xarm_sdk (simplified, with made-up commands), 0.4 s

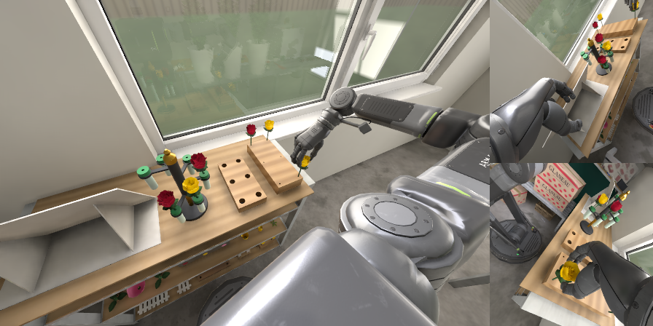R 273 -470 158, 0 0 -100, 17 99 0, 41, tips 15 17 124, 24 74 126, 6 74 125, -10 41 61, -21 41 55. L 311 297 403, 0 0 -100, -71 71 0, 46, tips 15 -16 124, 24 -77 125, 6 -78 125, -10 -40 66, -21 -39 59. Base. Head -35 47. Camera 55 -47 589, 56 -40 -73, -58 -82 0
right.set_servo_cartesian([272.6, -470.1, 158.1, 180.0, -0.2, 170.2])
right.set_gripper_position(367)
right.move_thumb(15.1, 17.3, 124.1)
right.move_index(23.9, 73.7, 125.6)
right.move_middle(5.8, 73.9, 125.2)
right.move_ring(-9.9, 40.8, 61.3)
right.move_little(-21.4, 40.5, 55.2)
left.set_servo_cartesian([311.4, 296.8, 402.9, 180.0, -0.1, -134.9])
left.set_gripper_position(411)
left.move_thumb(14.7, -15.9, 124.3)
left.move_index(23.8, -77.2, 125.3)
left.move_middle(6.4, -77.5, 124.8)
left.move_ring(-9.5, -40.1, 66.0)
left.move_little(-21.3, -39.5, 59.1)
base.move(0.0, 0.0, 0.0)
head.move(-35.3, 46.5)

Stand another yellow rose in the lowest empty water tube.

right.set_servo_cartesian([273.1, -470.2, 178.3, 180.0, -0.1, 170.2])
right.set_gripper_position(235)
right.move_thumb(15.1, 21.3, 123.6)
right.move_index(23.7, 72.5, 125.3)
right.move_middle(5.7, 71.3, 124.6)
right.move_ring(-10.0, 40.3, 61.7)
right.move_little(-21.0, 40.5, 55.2)
left.set_servo_cartesian([311.5, 296.7, 402.9, 180.0, -0.2, -134.9])
left.set_gripper_position(413)
left.move_thumb(14.8, -15.7, 124.5)
left.move_index(23.8, -77.0, 125.3)
left.move_middle(6.4, -77.4, 124.9)
left.move_ring(-9.5, -40.1, 65.9)
left.move_little(-21.1, -39.5, 59.1)
